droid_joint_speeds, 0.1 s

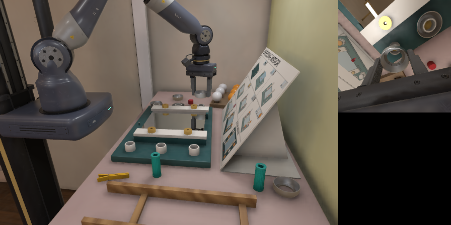R joints -28 50 78 0 52 -41, 510 240 94, 0 0 -100, -94 35 0, 54. Torso joints 535. Base. Camera 558 -658 375, -19 91 -37, 98 18 -5

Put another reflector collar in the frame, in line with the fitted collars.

[0.00, 0.09, 0.01, 0.00, -0.10, 0.01, 0.54, -0.002, 0.000, 0.000, 0.00]
